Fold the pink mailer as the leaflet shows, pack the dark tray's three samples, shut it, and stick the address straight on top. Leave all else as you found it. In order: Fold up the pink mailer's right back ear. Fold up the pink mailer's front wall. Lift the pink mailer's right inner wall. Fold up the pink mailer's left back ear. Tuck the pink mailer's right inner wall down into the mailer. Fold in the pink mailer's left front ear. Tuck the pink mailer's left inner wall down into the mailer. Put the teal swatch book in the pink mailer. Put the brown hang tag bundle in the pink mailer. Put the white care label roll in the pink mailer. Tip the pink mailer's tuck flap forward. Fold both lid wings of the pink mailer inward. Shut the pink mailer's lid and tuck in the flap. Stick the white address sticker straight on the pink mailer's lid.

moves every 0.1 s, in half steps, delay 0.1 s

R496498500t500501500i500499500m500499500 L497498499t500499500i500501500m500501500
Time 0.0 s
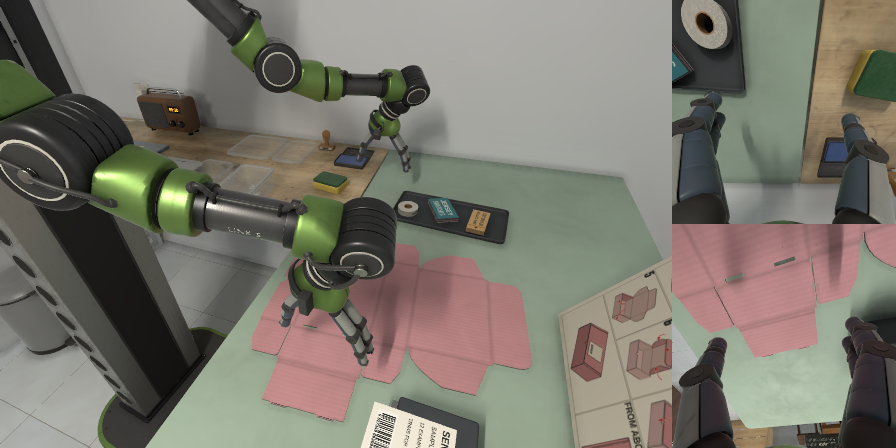C536 R490619337500600500590500456126t500425646i512574647m488574647e424536338 L530619489500600500410500544126t500575645i512426647m488426647e464542460

R518496495503486486500t500509500i500491500m500491500 L506496472496508495500t500491500i500509500m500509500
R548492490508466465500t500512500i500488500m500488500 L525494432487522488500t500488500i500512500m500512500
R573486484509446447500t500511499i500489499m500489499 L536492394480534482500t500489500i500511500m500511500
R581478481508432439500t500510499i500490499m500490499 L542486372477540479500t500489500i500511500m500511500
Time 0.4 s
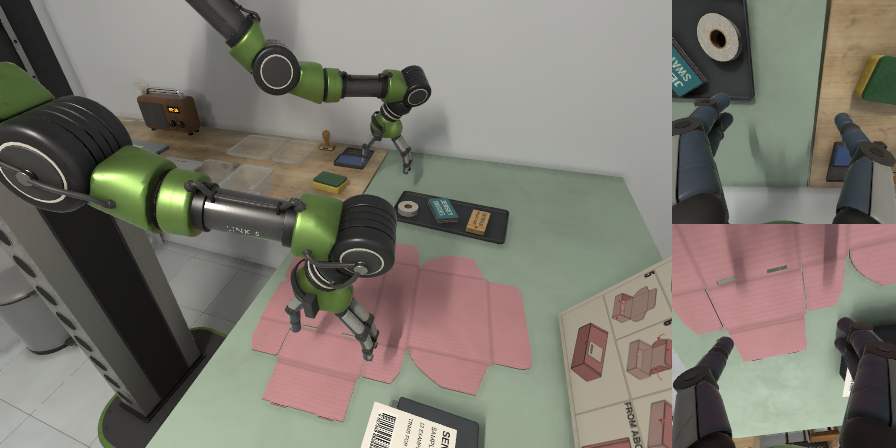C536 R497618336514599504594488469108t500437646i512562647m488562647e423538338 L533619480504600494415507552109t500564646i512438647m488438647e463544456

R578468480504424438500t500511500i500489500m500489500 L539484363477542479500t500489500i500511500m500511500
R572458481498420439500t500512500i500488500m500488500 L532480361476544477500t500489500i500511500m500511500
R561452481491418443500t500512500i500488500m500488500 L525478359476544477500t500489500i500511500m500511500
R550448480486418447500t500505500i500496500m500496500 L518474358474546478500t500500499i500500499m500500499
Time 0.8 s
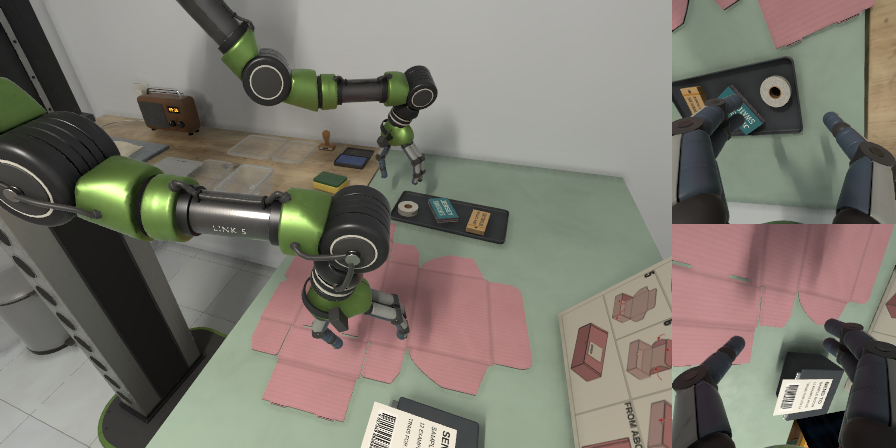C536 R511613333542589518589456510080t500451645i512548647m488548647e418542337 L540617458513597479431524569082t500550646i512451647m488451647e459548449

R532458483485432461500t500516499i500488500m500488500 L511470358475546480500t500491500i500507500m500507500
R515472490489458476500t500504500i500497500m500497500 L503468359477546479500t500496500i500504500m500504500
Rt500515498i500488499m500488499 L494466358477548479500t500495500i500505500m500505500
Rt500496500i500502500m500502500 L488464359477548479500t500490499i500508500m500508500
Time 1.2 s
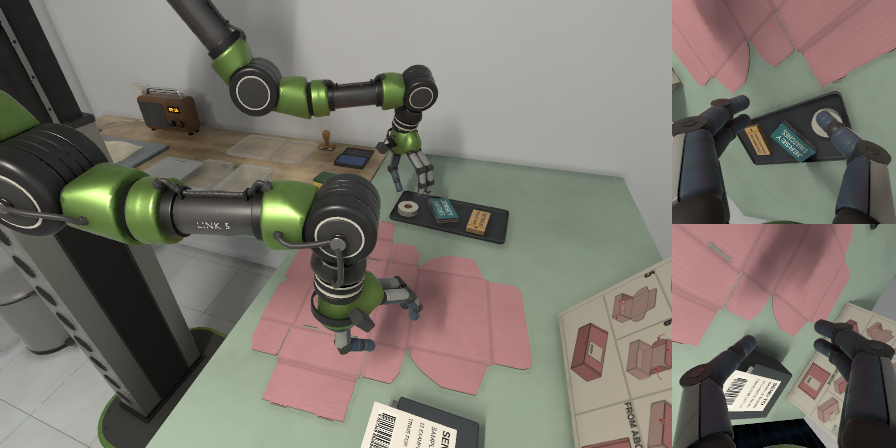C536 R515607332550583526573444538061t500461645i512540646m488540646e415544337 L542612434517591463455540580072t500545646i512456647m488456647e454551443

L486468387480538482500t500479497i500516499m500516499
Rt500492501 L488478432487524490500t500502500i500499500m500499500
L493490471
L496496491i500492500m500492500
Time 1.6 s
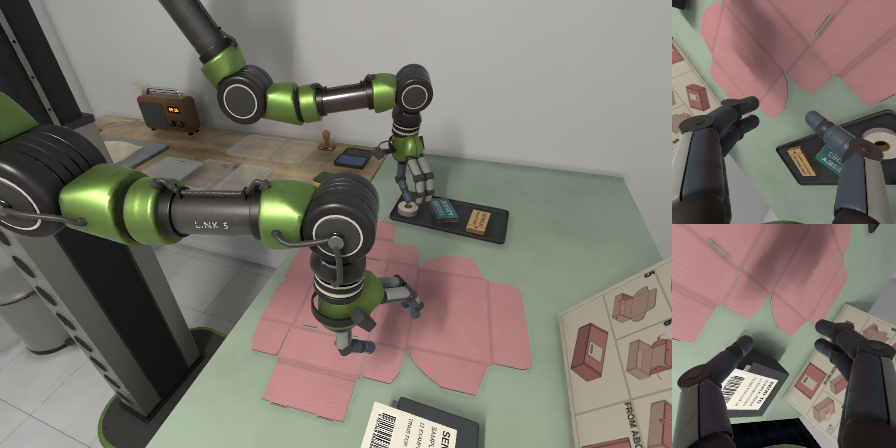C536 R515607332550583526573444539069t500456645i512542647m488542647e415544337 L540608420516587453472550582062t500540645i512460647m488460647e450552440

hold
Lt500501500
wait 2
L496496500
R495496498
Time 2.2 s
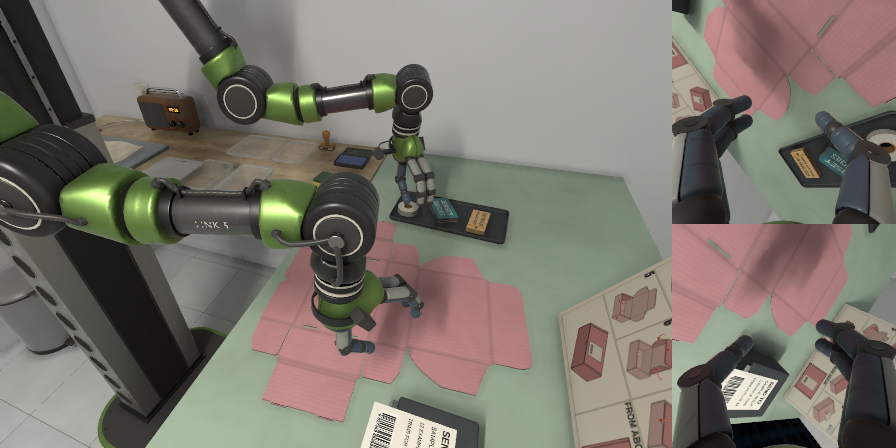C536 R515607332550583526573444538070t500456646i512543647m488543647e414544337 L540608419516587453472550582070t500544645i512457646m488457646e450552440

L496496500
hold
hold
R497500499
R497510499e504508499 L497508499e502510499
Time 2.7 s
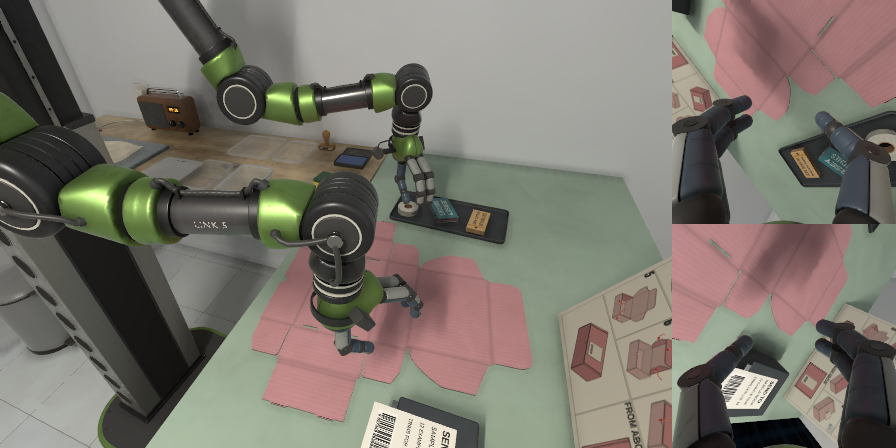C536 R515607331550583526573444538070t500456646i512543647m488543647e414544337 L540608419516587453472550582070t500544645i512457646m488457646e450553440

R498524501e504524499 L497524499e502526499
R496544501e502542499 L497544499e502542499
R498558501e504550499 L497558499e502552499
R497566499e504554499 L497566499e502556499
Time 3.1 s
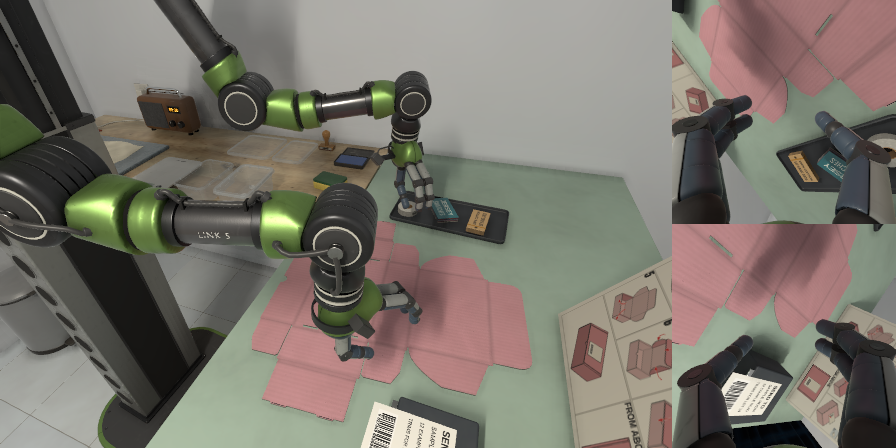C536 R515613332550583526573444538070t500456646i512543647m488543647e414550337 L540614419516587453472550582070t500544645i512457646m488457646e450558440

R497564499e504554499 L497564499e502556499
R497558499e504554499 L497558499e502556499
R496552500e502554499 L497550499e502556499
R496542500e502556499 L497540499e502556499
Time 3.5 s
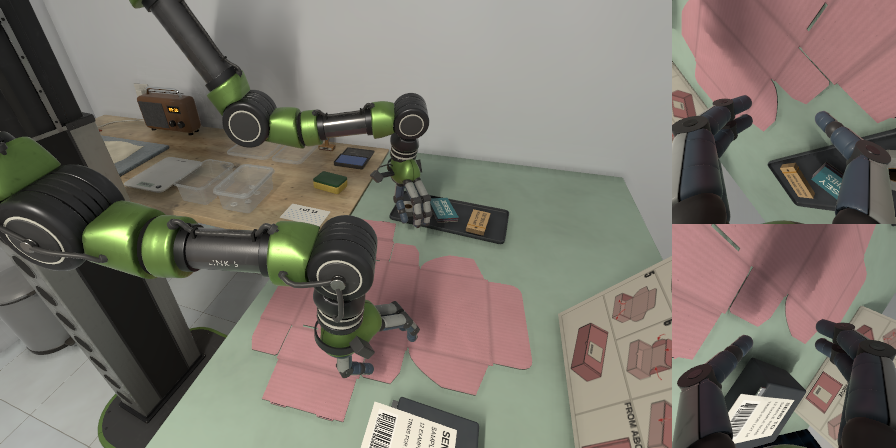C536 R515623332550583526573444538070t500456646i512543647m488543647e414559337 L540624419516587453472550582070t500544645i512457646m488457646e450568440

R497526499 L498524501
hold
hold
hold
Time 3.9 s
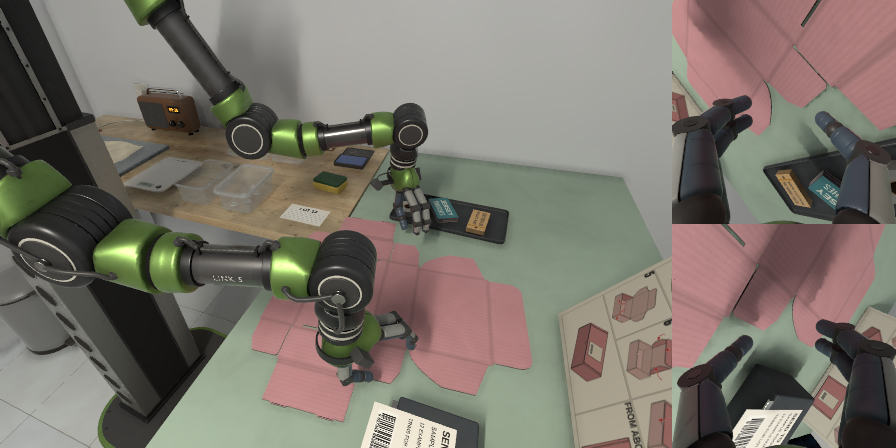C536 R515627331550583526573444538070t500456646i512543647m488543647e414564337 L540627419516587453472550582070t500544645i512457646m488457646e450572440

R495520504501500497500 L494522496
R496540506 L493540492
R496548506 L491548493
R497542503 L494540496
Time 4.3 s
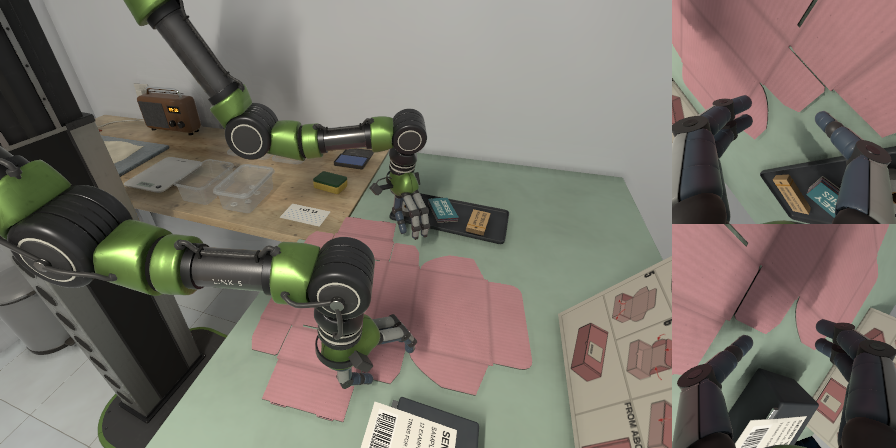C536 R515632332551582527573443538070t500456646i512543647m488543647e414564337 L540632419516587453472550582070t500544645i512457646m488457646e450573440

R496532501 L497532499
R496526500 L497526499
L497518499
R498518501t500496500 Lt500503500
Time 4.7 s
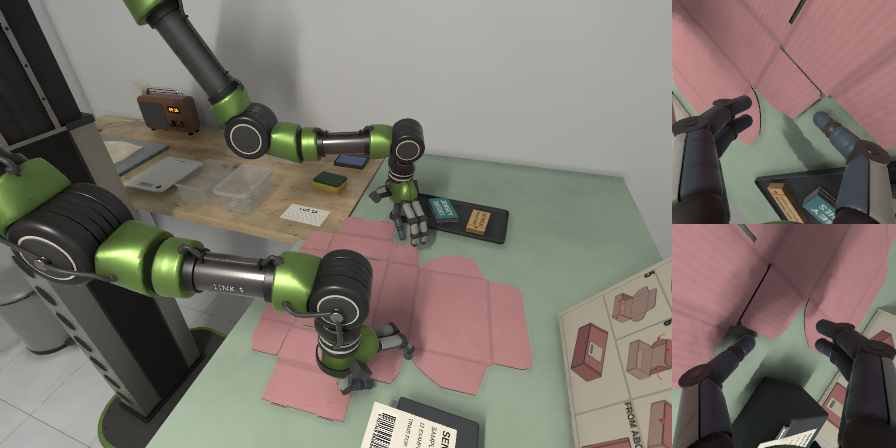C536 R514635332551582526572443538065t500461645i512543647m488543647e415563337 L539635419516587453473549582066t500541645i512457646m488457646e450572440

Rt500494501 L499516496t500504501
Rt500492501 Lt500506501
Rt500490501 L499514496497500499500t500507501
Rt500489501 Lt500508501
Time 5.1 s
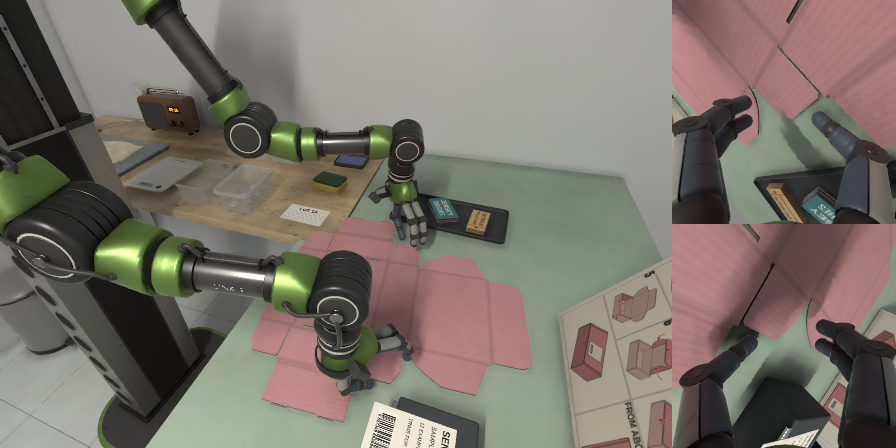C536 R514635332550582526573443538064t500462645i512543647m488543647e416563337 L539636419516587454472549583066t500540645i512457646m488457646e450572440

Rt500488501 Lt500509501
Rt500487501 Lt500510502
R498510507t500487501 L495510493
R492504514t500486501 L487504488t500511501
R489500521t500486501 L479502485t500511501
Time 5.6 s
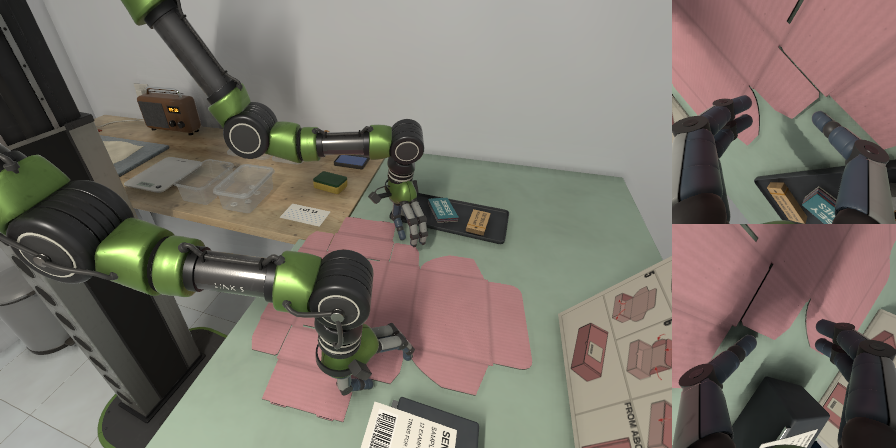C536 R515635332550582526573443538066t500460645i512543647m488543647e416563337 L539635419516587454473549583067t500541646i512457646m488457646e450573440

R483502528t500486501 L470504484
R478504515502498499500t500487500 L460504479496498500500t500509500
R469508491504494499500t500488500 L442506471496492501500t500508500
R465508464504492499500 L429508461496488501500
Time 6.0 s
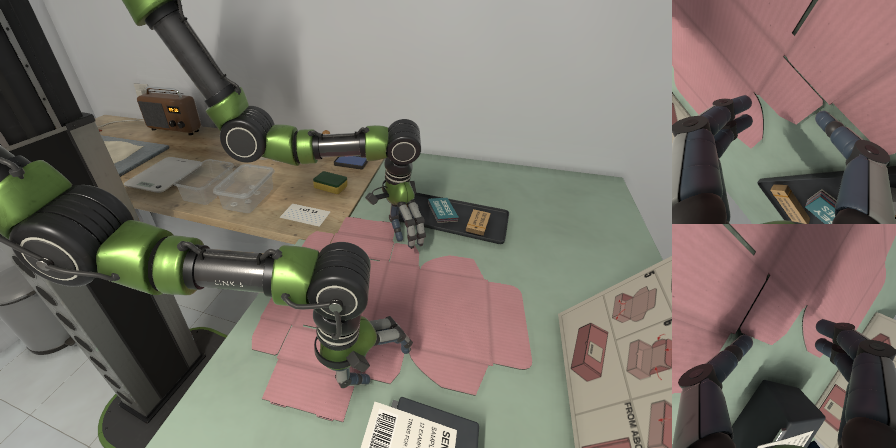C536 R513634335550582526572443539070t500456646i512543647m488543647e412566338 L536635416517587454473549583071t500545646i512457646m488457646e444575439

R460508447502488499500 L422508453496486501500
R455510445500484500500t500489499 L417510451496486501500t500506500
R445510453499480503500 L412510457t500505500
R433512472496474506500 L409510471496492501500t500504500
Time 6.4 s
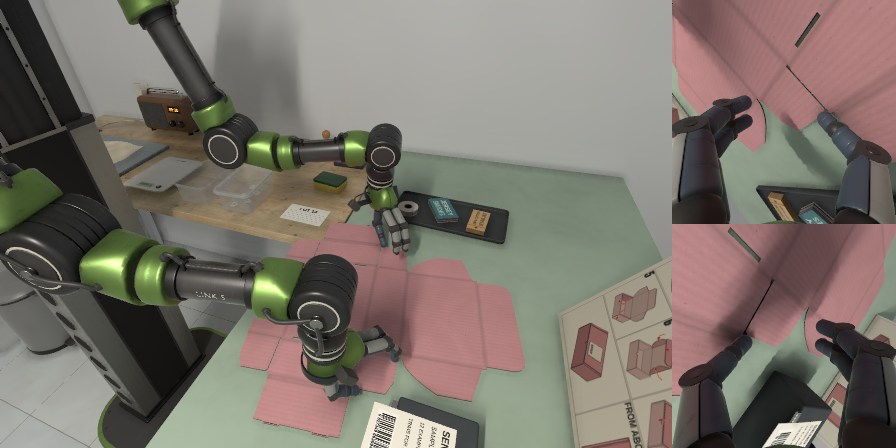C536 R508634328549582530569443544070t500455646i512543647m488543647e408568335 L524635410520587455467549580072t500547646i512457646m488457646e433579439

R419512495493470509500t500489499 L408510489496496501500
R408512512491470510500 L411508502496500501500t500504500
R404512522495480508500 L417508513496504501500
R407512525t500490499 L430508514498506501500
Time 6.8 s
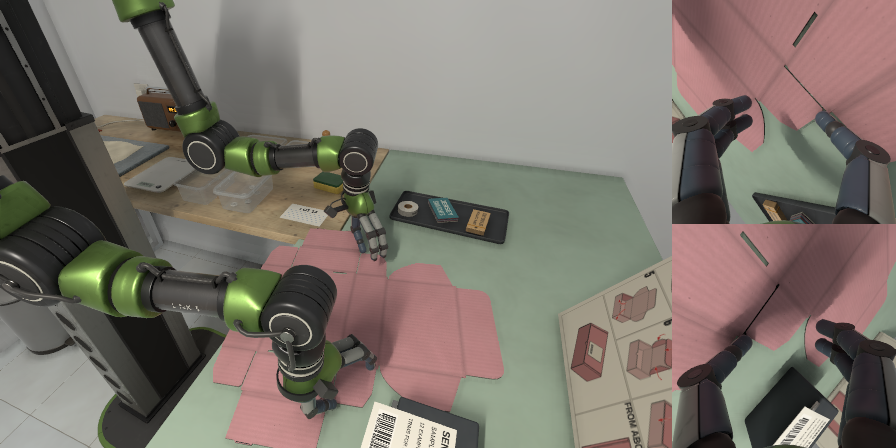C536 R496634327540585534564448556071t500455646i512543647m488543647e398574337 L511635407521587455465549580070t500544646i512457646m488457646e421582441

R415510524500502504500 L445508513498510501500
R426510520501508502500 L462506508498512501500
R435510515501512502500t500492500 L473506502498514501500
R442510505503514501500 L480506493498514501500
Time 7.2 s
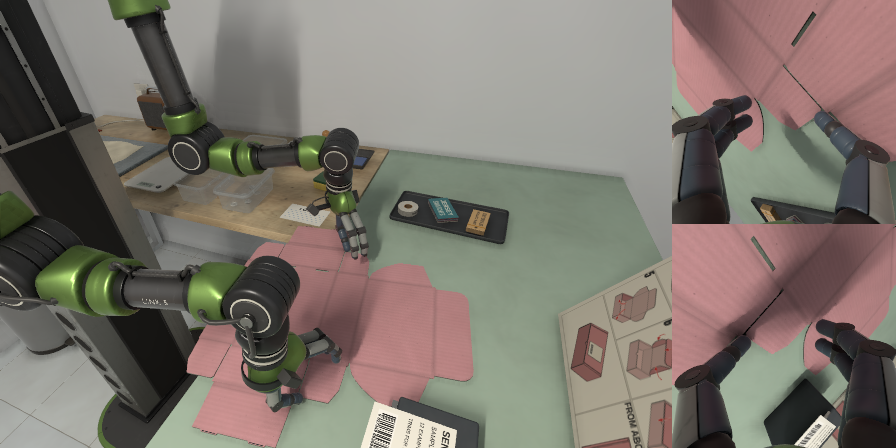C536 R483635330539586532565450557072t500454645i512543647m488543647e387578340 L503635409519587454470550581069t500543646i512457646m488457646e415582443

R440510495503514501500t500493500 L479506480499512503500
R440510483503514501500 L477506468499512503500
R438510473503512501500 L473508457498512501500t500506500
R442508467502512499500t500492500 L472508455498510501500
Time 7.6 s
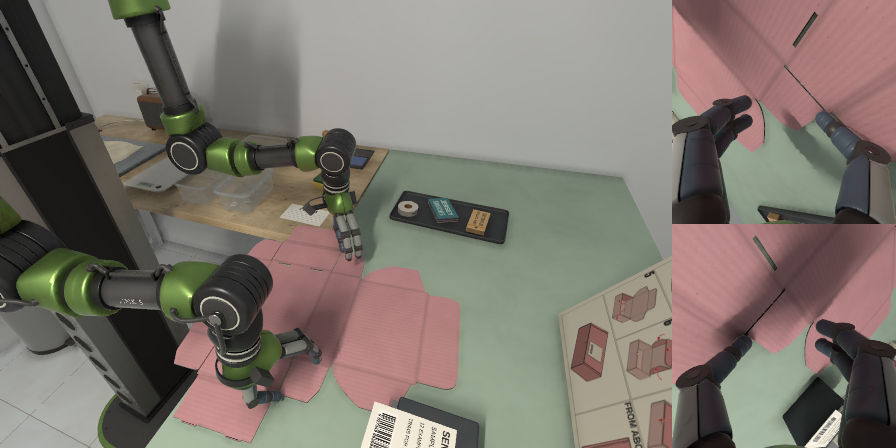C536 R475635329540587529569450552070t500456645i512543647m488543647e379580341 L501635407515587453476549584071t500545645i512457646m488457646e414582443

R448508466502510499500 L473508457498508501500
R460508475 L476508466496506501500
R471508486 L479508480t500503500
R481508495 Lt500502500
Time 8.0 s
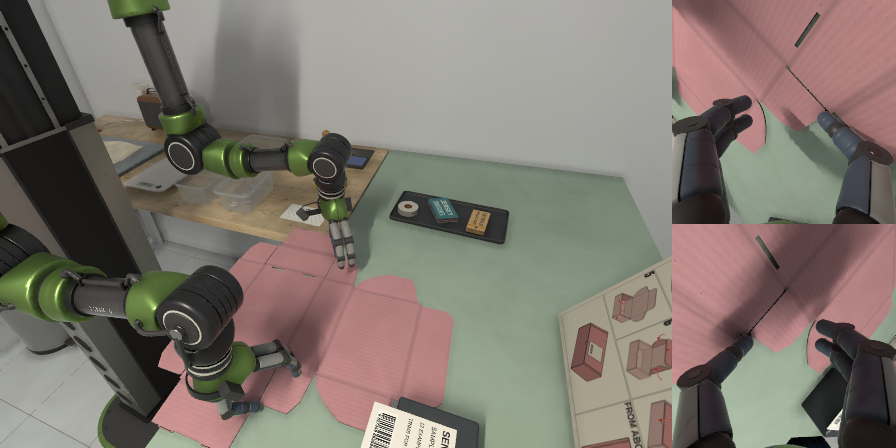C536 R468635324542586528572450548069t500457645i512543647m488543647e374581341 L497635401513587453480549585072t500547645i512457646m488457646e413582442

L488508496
R492488497 L495488498t500502500
R496454491 L501454502t500502501
R499438487 L508436503t500501501
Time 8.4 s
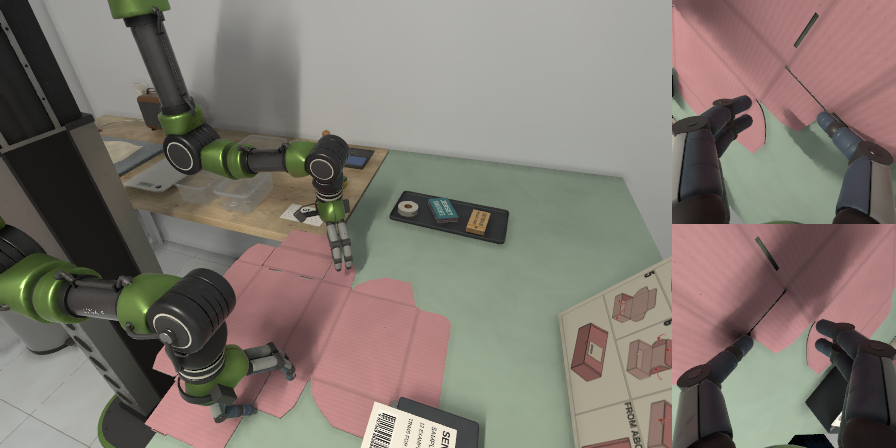C536 R466634323542587528572450548073t500453645i512543647m488543647e373582341 L496634400512587452480549585073t500547645i512457646m488457646e413583443

R501446491t500502500 L506446504t500498500
R499472496t500506500 L501472504t500497500
Rt500507500 Lt500497500
hold
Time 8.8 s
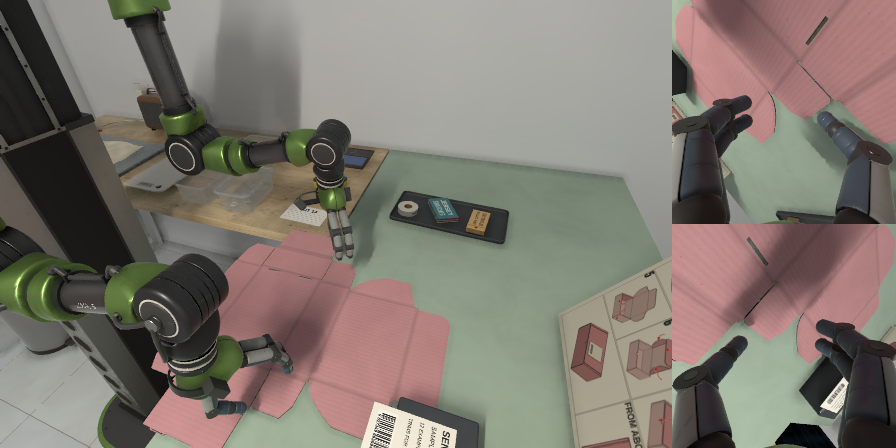C536 R466627322542586528572450548073t500452645i512543647m488543647e374581341 L497627400512587452480550584071t500546646i512457646m488457646e414582442

hold
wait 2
R498500501 L498500501
R499502503 L498502501
hold
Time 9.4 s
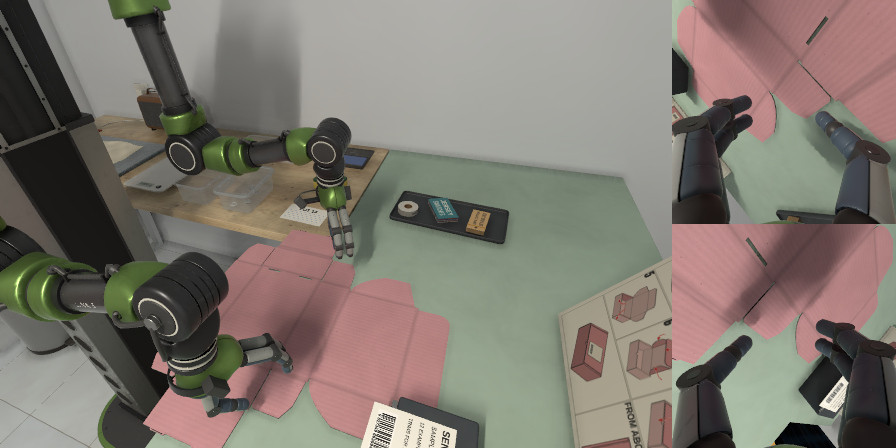C536 R467627322542586528572450548070t500455645i512543647m488543647e374581341 L497627400512587451480550584070t500544646i512457646m488457646e414582442

hold
hold
B499500501
B490501506
R498498501 L498498501 B475502514
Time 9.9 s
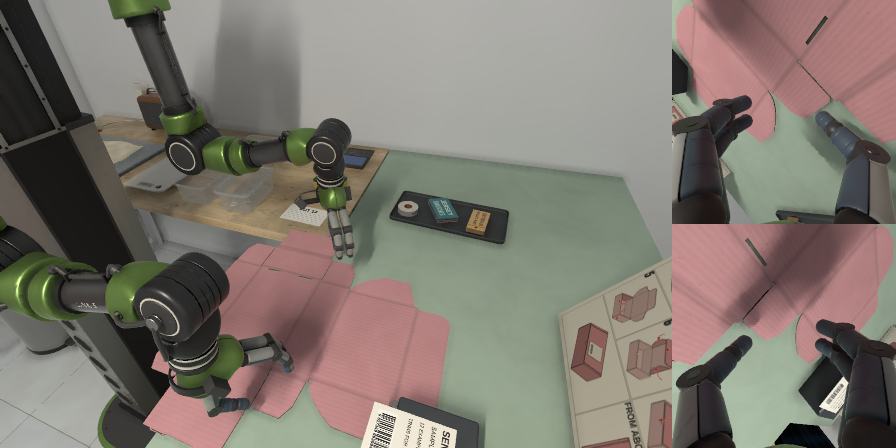C536 R467627322542586528572450548070t500455645i512543647m488543647e373581342 L497627401512587452479550584070t500544646i512457646m488457646e412582443

B461502522
B455503526
B458503524
B470502517
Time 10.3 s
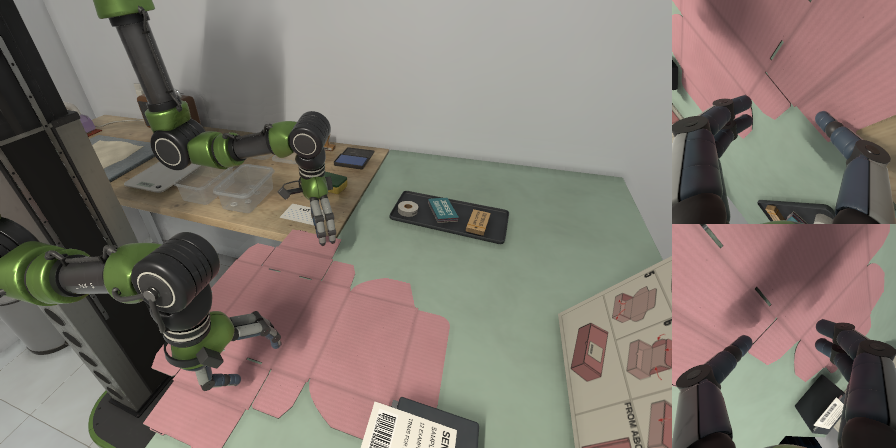C536 R456626338540586531568449553070t500455645i512543647m488543647e361581351 L482626418515587452474550583070t500544646i512457646m488457646e394582455

B487501508
hold
hold
hold
